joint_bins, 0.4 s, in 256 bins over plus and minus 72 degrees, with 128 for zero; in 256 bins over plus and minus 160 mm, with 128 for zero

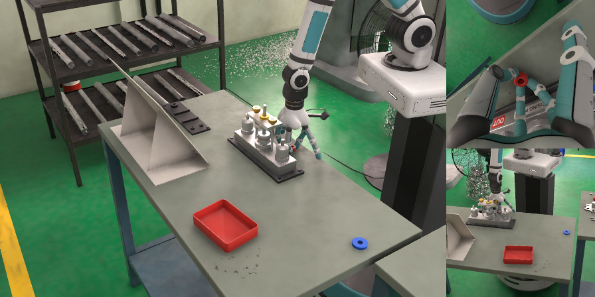R joints -2 32 132 0 15 -15, 428 16 15, 0 0 -100, 95 31 0, 22, tips 0 -19 147, 97 -31 141, 12 16 147, -11 15 147, -95 -31 143. Torso joints 752. Base. Camera 906 1274 857, -16 -83 -54, -98 21 -3

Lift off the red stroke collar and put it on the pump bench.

128 128 128 128 128 128 51 128 122 128 130 127 127 132 132 128 124 133 128 126 127 126 128 128 128 128
